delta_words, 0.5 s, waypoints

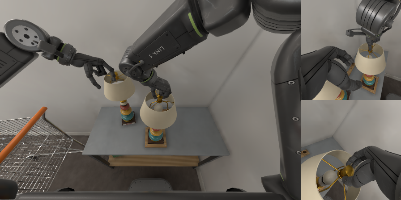R 43 322 313, 1 100 0, 98 -1 21, 26, tips 12 19 105, 21 57 105, 5 58 106, -8 36 47, -18 35 43. L -164 231 297, 36 88 -32, -67 1 -75, 47, tips 12 -9 105, 20 -69 105, 5 -69 105, -8 -34 55, -18 -32 50. Base. Head 0 48. Camera 806, 0 74 67, 100 0 0

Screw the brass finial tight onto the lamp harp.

R right 0 ccw 68 tipleft 1 open 5t500498500i499504500m500503500r500499503l500499503 L right 1 tipaway 0 open 1t500500500i500501500m500500500r500500500l501500500 B500501500 E501500
